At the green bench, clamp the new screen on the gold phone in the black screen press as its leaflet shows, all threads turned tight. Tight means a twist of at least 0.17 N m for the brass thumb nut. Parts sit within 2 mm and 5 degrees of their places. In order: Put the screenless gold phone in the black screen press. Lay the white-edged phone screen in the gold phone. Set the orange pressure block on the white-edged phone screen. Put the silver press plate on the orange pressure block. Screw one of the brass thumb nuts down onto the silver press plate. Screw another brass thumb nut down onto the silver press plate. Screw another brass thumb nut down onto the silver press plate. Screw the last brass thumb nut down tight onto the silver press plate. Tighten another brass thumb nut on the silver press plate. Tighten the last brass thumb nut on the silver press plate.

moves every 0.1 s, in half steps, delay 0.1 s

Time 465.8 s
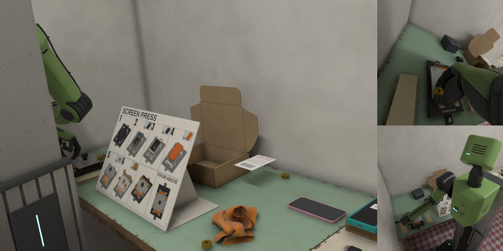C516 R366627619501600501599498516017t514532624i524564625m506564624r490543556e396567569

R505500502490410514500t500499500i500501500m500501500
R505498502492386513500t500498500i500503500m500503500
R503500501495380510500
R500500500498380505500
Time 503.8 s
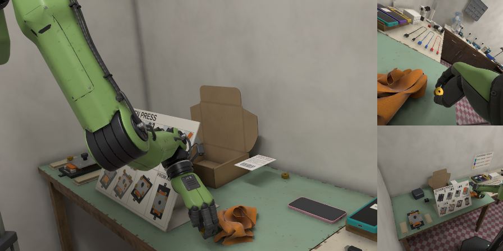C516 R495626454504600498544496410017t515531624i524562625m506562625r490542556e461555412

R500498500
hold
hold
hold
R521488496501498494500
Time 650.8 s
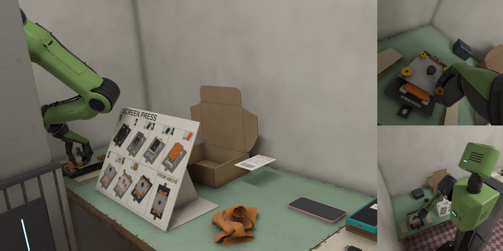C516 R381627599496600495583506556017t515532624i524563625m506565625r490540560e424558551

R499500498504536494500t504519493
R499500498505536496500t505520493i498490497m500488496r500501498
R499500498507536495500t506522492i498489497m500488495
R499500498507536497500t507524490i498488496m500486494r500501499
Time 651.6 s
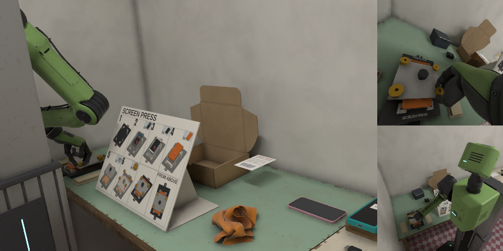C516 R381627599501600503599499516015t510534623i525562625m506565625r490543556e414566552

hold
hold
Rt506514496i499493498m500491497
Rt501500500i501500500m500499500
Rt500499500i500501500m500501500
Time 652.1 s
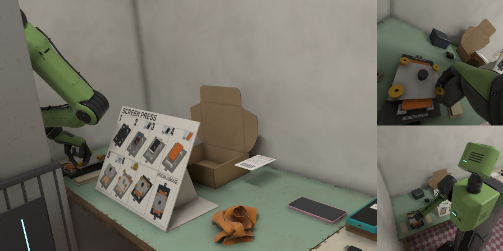C516 R381627599501600504599498515016t510533623i525562625m506566626r490543555e414566552

R499500498t500498500i500503500m500503500
R500500500t500497500i500503500m500504500
hold
Ri500502500m500500499
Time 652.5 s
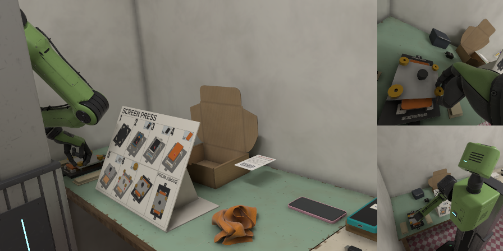C516 R381627599501600504599498515024t510529624i525567625m506570626r490543555e414566552

Rt502497500i499501500r500499503
Rt503497501m500498500r500497506
Rt504497501i499500500r500497507
Rr500499506
Rr500500504
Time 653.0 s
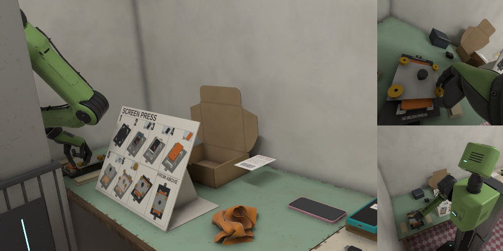C516 R381627599501600504599498515027t513526624i524568625m506568626r490540561e414566552

Rt501500500r500500503
hold
hold
R501500502493472503500i500501500m500501500
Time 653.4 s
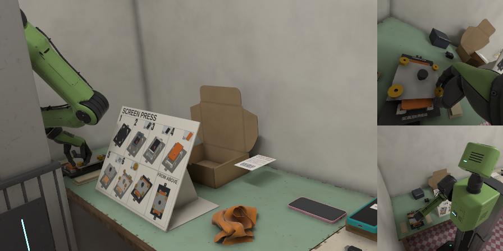C516 R381627599501600504599498515027t515526624i524568625m506568626r490540566e414566552

R503500501488442507500
R503498501487428510500
R502498499491432509500t500505500i500496500m500495500
R500500500494458507500i500495500
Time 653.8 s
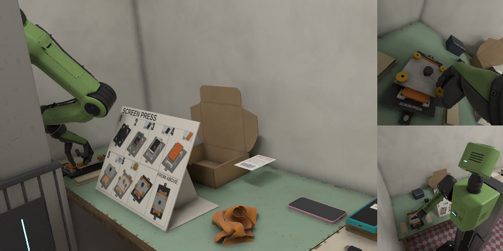C516 R381627599497600496586505551028t515526624i524568625m506568626r490540566e421561551

R498500501499484503500t500505500i500495500m500494500
Rt500500499m500499500
Rt501511497i499495498m500494497r500500499
Rt502522493i498491497m500489495r500500497
Rt503529488i498487495m499485493
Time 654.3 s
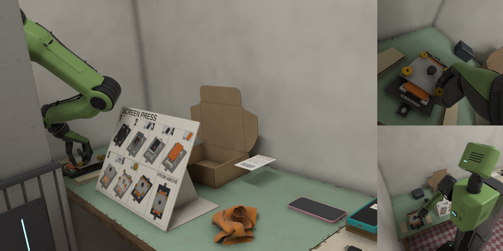C516 R381627599496600494579507561020t515530624i524564625m506564626r490540566e426556552

R499500498t503528489r500500497
R499500498500502500500t502521493i498491497m499488495r500500497
R499500498502514499500t501519494i498492498
R499500498503528497500r500500497
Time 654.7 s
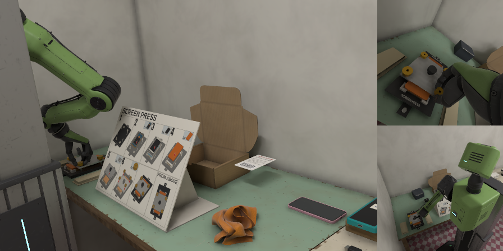C516 R381627599496600494579507561016t515532624i524562625m505564625r490540562e426557551

R499500498502536495500
R499500498504536494500t503521493i498491497r500501497
R499500498505536496500t504522492i498490497m500487495
R498500496505536496500t506524491i498488496m500485494
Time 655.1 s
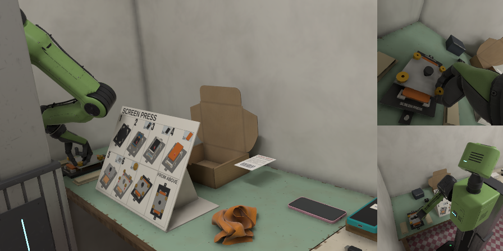C516 R381627599497600497591503542016t513532624i524563625m505564625r490540558e420562551

R498500496507536495500t507527489i497487495m500484493r500501499
R499500498507534497500
R499500498505522498500t509526489r500501499
Rr500501499
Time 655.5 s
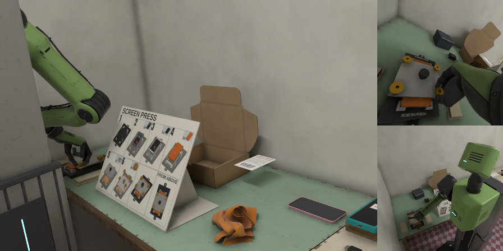C516 R381627599501600503599499517015t510533623i524562625m506565626r490542557e414566552

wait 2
Rt506513496i499493498m500491497
Rt500501500i500499500m500499500
Rt500499500i500502500m500501500
Rt500498500i499503500m500502500
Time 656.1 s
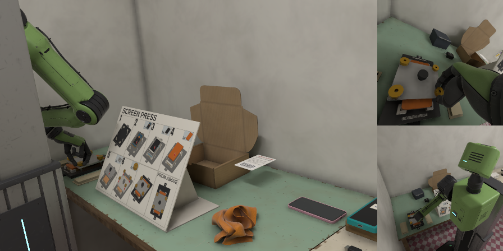C516 R381627599501600503599498515018t509532623i525564625m506566626r490543556e414566552

Rt501497500i499503500m500503500
Rt501497500i500502500
Ri500502500
Rt500499500i500501500
Rt501498500i500499500m500499499r500499503
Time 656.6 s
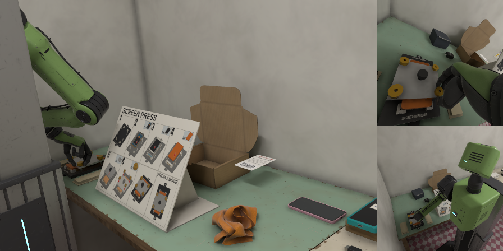C516 R381627599501600503599498515025t510529623i524568625m506569626r490543556e414566552

Rt503498501i500499500r500499505
Rt504498501r500499505
Ri500501500r500499505
Rr500499504
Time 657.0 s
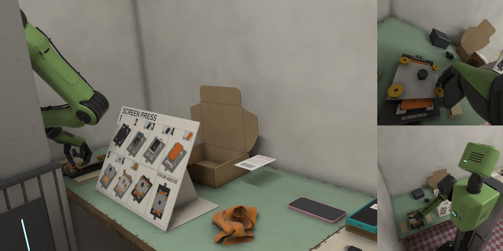C516 R381627599501600503599498515026t513526624i524567625m506568625r490541561e414566552

hold
Rt501500500r500500502
R500490500503500501500t501498500i500501500m500501500r500500502
R501474497509498505500
R498464501509488505500m500501500
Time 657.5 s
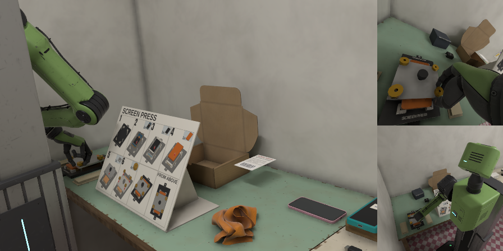C516 R381627599501600504599498515028t514526624i524568625m506568625r490541565e414566552

R493462510499474503500
R488470518490458498500
R486482524486448498500
R486492524488440499500
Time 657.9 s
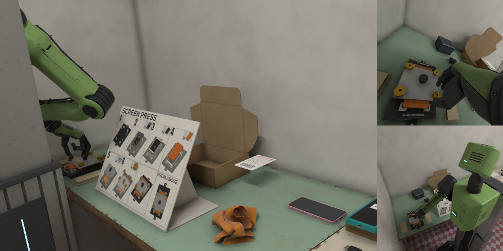C516 R380619601499600504595500532030t515524624i524569625m506569625r490540566e419562554

R486498522492436501500
R484500523495436504500
R484500523497436503500
R483498521499436503500
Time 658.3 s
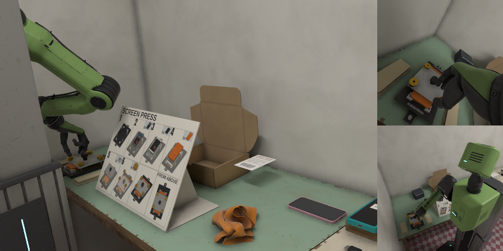C516 R376619606498600497568504573030t515524624i524569625m506569625r490540566e427553559

R481498521499436503500
R481500521501436502500
R483500521500436500500
R483500521502436499500
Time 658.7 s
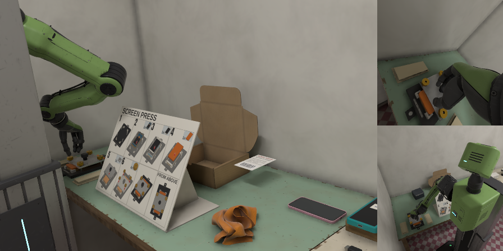C516 R373619610499600495533505594030t515524624i524569625m506569625r490540566e432546563

R483500521503436501500
R483500521503436501500
R483500521503436501500
R483504521503436501500
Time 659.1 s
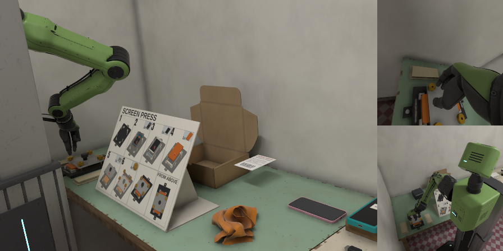C516 R370619614501600497488503599030t515524624i524569625m506569625r490540566e435534572

R483510521503434503500
R488516516504448505500
R492524508505472507500
R496528502505492507500
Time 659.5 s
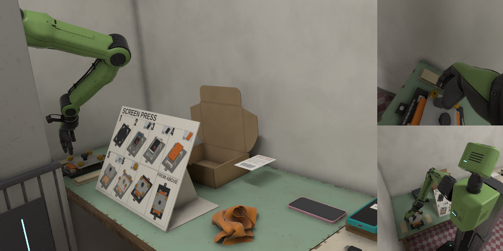C516 R367621618501600499447501585030t515524624i524569625m506569625r490540566e435526580

R499526498506500504500
R499522498
R497518499503500501500
R498512501t500505500i500495500m500495500
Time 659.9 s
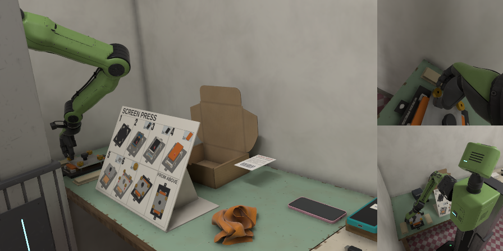C516 R367626619499600503444497583030t515524624i524569625m506569625r490540566e435534572

hold
Rt500505500i500495500m500495500
Rt501501500i500499500m500499500
Rt501506498i499497499m500497498r500500499
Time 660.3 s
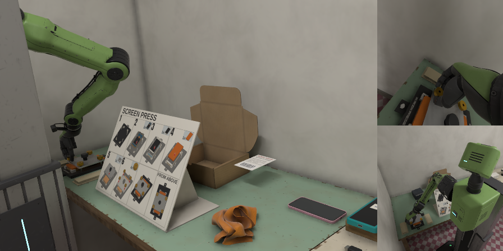C516 R366627619498600503444496583021t515528624i524564625m506565626r490540566e435536570

Rt502514496i499494498m500493497r500500497
Rt502518494i498491497m500491496
Rt502519494i498491497r500500497
Rm499491497r500500497
Ri499490497
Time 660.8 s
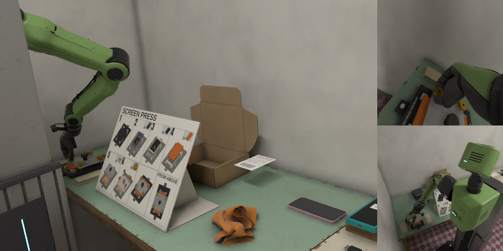C516 R366627619498600503444496583017t515531624i523563625m506563624r490541562e435537570

Rr500500497
R500500500t501517495i499491498m500492497
Rt501515495i499492498m500493497r500501497
Rt500508498i499496499m500496499r500500499
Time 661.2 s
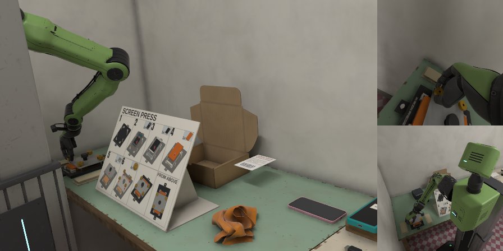C516 R366627619498600503444496583017t515531624i524562625m506563625r490541559e435537570

Rt501500500i500500499m500499500r500500502
Rt500499500i500502500m500501500
Rt500498500i500503500m500503500
Rt500497500
Rt500498500i500502500m500502500
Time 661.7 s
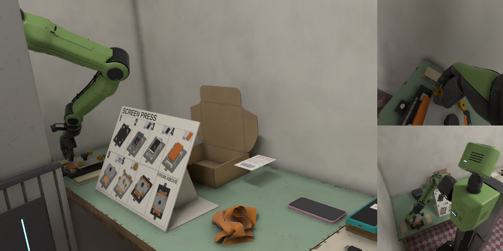C516 R366627619498600503444496583022t515529624i524565625m506565625r490541560e435537570

Rt500498500
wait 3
Rt500503500i500496500m501495500r500499506
hold
Ri499495500m500495500
Rt500503501i499500500m500501500
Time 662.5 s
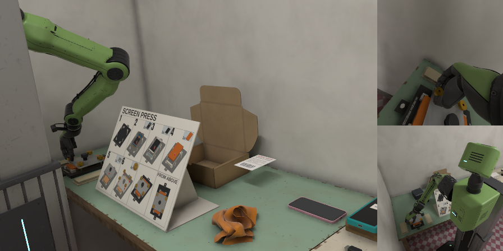C516 R366627619498600503444496583021t515529624i524564625m506564626r490540565e435536570

R500500500t500505499i499497499m500496498
Rt502516495i499492497m500491496r500500498
Rt503525490i498486495m499485494r500500497
Rt503526489i498486495m499485493r500500497
Rt503527489i498485495r500500497
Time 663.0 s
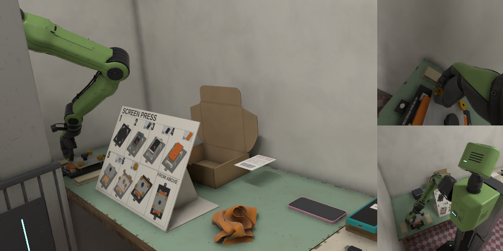C516 R366627619498600503444496583016t515532624i524563625m506562625r490540564e435536570

Rr500500497
R498500501500508500500m499485494r500500497
R498500501497522499500t502526489r500500497
R498500501497532497500
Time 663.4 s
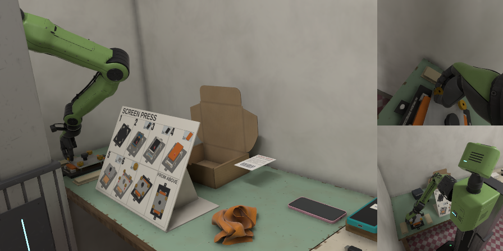C516 R366627619499600503447497585016t515531624i525561625m506562625r490540560e435537570

R498500501495536498500t503527489m500486494r500501498
R500500500496536500500
R500500500496536500500
R500500500496536500500i497488496r500501498
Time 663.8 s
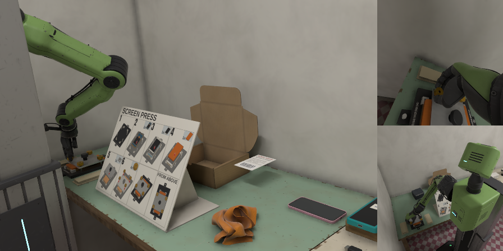C516 R366627619500600500470500595016t514531624i525561625m506562625r490541558e433542566

R500500500496536500500
R500500500497528499500
Rt506528489r500502499
R500500500499504498500
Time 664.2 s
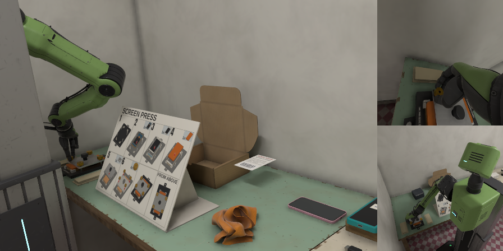C516 R366627619500600498491502600016t513531624i525561625m506562625r490542556e430548564

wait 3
Rt504515495i498494498m500493497
Rt500501500i500500501m500499500
Rt500499500i500501500m500501500
Rt500498500i500503500m500503500
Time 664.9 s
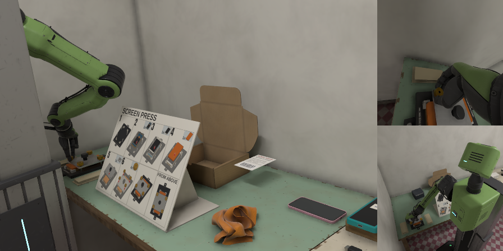C516 R366627619500600498492502600019t513529624i525561626m506563626r490544555e429549563

Rt500497499i500504499m500504499
Rt501497500i500505500m500504500r500499503
Rt502498500r500497506
Ri499502500r500497506
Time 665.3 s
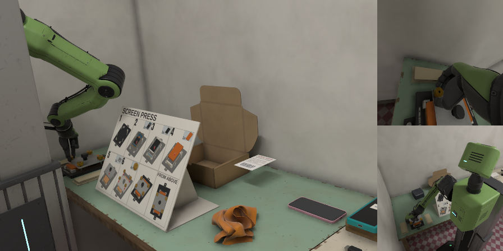C516 R366627619500600498492502600027t513526624i525566625m506567625r490543557e429549563

Ri499501500r500498506
Rr500500505
hold
Rr500500502
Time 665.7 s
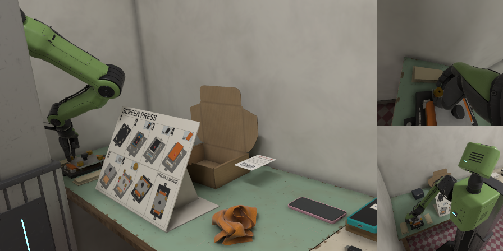C516 R366627619500600498492502600028t514525624i524568625m506568625r490540565e429549563

hold
hold
R500500500503478501500
R501500497504460500500t501503501i500497501m500496500
R502500499503468501500t501504501i500496501m500495500
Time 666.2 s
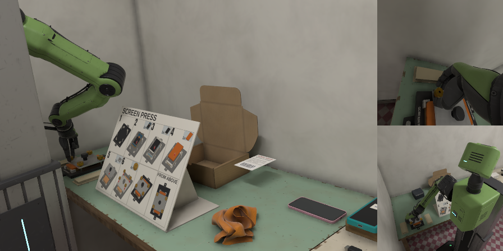C516 R366627619500600499478501598027t515526624i524567625m506567626r490540566e431545565

R500500500501486502500t500504500i500495500m500494500
Rt500506500i500493500m500494500
Ri500493500m500499500
Rt501507498i499496498m500496498
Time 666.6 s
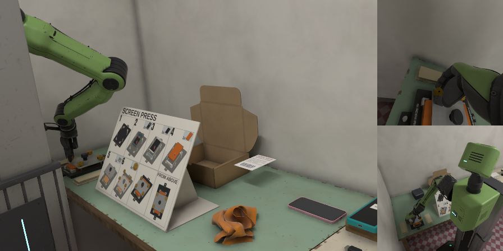C516 R366627619500600500472500596019t515529625i524562626m506562626r490540566e432544566

Rt502518494i498492496m499491496r500500497
Rt503526490i498488495m499487494
Rt502521492i498489496m499489495r500500497
Rt502520493r500500497
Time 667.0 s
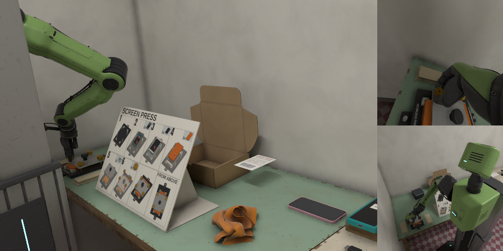C516 R366627619500600500472500596016t515531624i524562625m506562625r490540563e432544566

R500498500499502498500
R500498500499514498500r500500497
R500498500497528499500
R500498500496536500500r500501497
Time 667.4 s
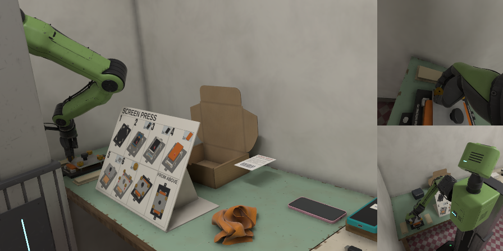C516 R366627619500600499478501598016t515531624i524562625m505562625r490540560e432545565

R500498500496536500500
R500498500496536500500t504523492i498489496m500489495r500501498
R500498500496536500500t503520493i498490497m500490496r500501498
R500498500496536502500t504521492i498489496
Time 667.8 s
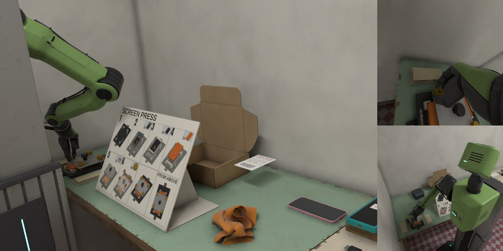C516 R366627619500600496504504600016t514531624i524561625m505562625r490541557e428551562

R500498500496534502500t503520493i498490497r500501499
R500498500498522501500
hold
hold
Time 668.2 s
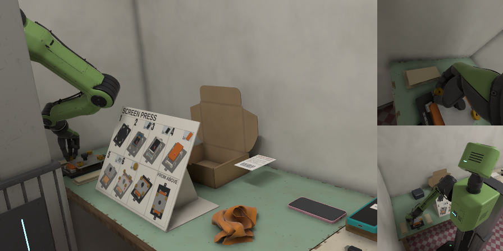C516 R366627619498600495523506597017t514530624i523561625m505561625r490543556e424556561

Rt503522492
Rt502518494i499491497m500492496
Rt501506498i500497499m500497499
Rt500499500i500501500m500501500
R499500498t500498500i499503500m500502500
Rt500498500i499504500m500504500
Rt500497500i500504500m500504500
hold
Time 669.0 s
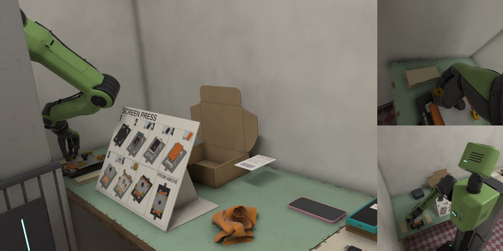C516 R366627619498600495523506597022t514527624i523564625m505564625r490543556e424556561

Rt500499500i500502500m500502500r500498504
hold
Rm500502500
hold
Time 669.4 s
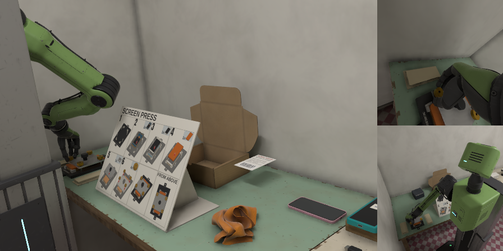C516 R366627619498600495523506597027t514525624i523567625m505567625r490541559e424556561

hold
R500500500502478499500t501500500i500501500m501501500r500500503
R499500498504460498500t501504500i500496500m501497500r500500507
R501500497504466498500t501505500i500495500m501496500
Rt500505500i500495500m500496500r500500503
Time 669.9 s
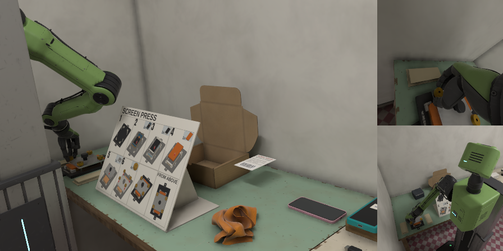C516 R366627619499600496509504599027t515526624i523567625m506568625r490540563e426553562

Rt500502500m500496500
Rt500499500i500500499m500496500
R500500500500500500500t500506498i500496499m500498499
Rt502518494i499490497m499494497r500500497
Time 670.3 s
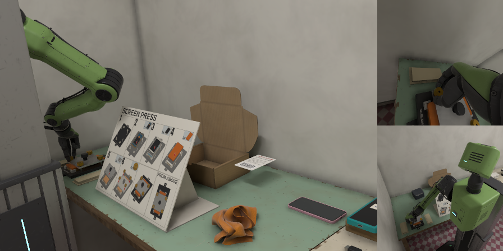C516 R366627619500600496503504600021t515528625i524564625m506563626r490540566e427551562

Rt503526491i498486496m499490495
Rt502521494i498490497m500492497r500500497
Ri498489497r500500497
R500498500500502500500
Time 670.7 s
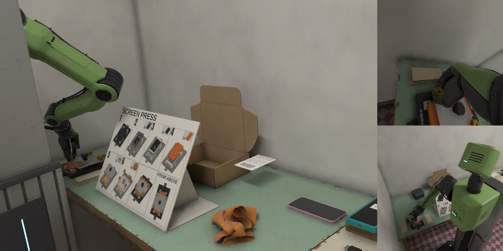C516 R366627619500600496503504600017t516531624i524563625m506562624r490540563e427551562

R500500500498514501500t501520493r500500497
R498500501496528502500
R498500501496534502500t502522492i498488496m499491496r500501497
R500500500496536500500t503523492
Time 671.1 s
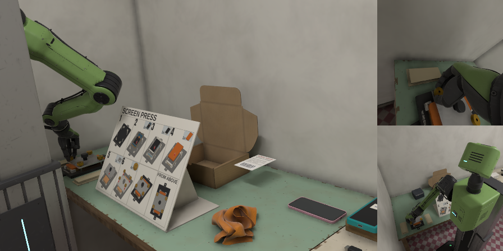C516 R366627619498600495516505599017t514531624i524562626m506563625r490541559e426554562

R500500500496536500500r500501498
R503500501497536499500t506525490i498488495m500489495r500501498
R502500499498536501500t508528489i498487495m500488494
R502500499498534501500t510528488r500501499
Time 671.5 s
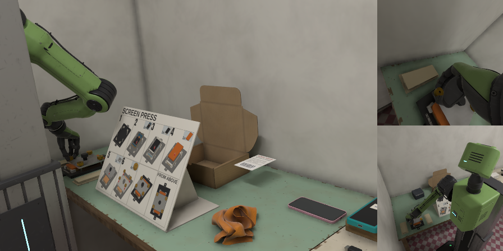C516 R366627619496600494543507590016t510531624i524560625m506563625r490542556e419560561

R502500499497522499500
Rt512528489m499486495
hold
R502498499500502500500t513528489
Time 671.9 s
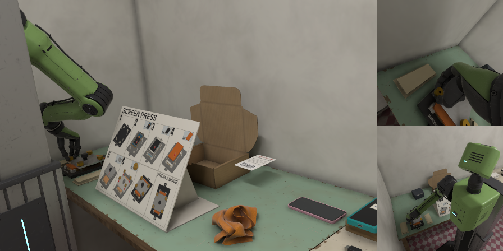C516 R366627619496600493551508585016t511531624i525560625m506562625r490543556e417562561

hold
R498500501i496486495m499489495
Rt505523492i497489496m500493496
Rt501508498i499496499m500498499
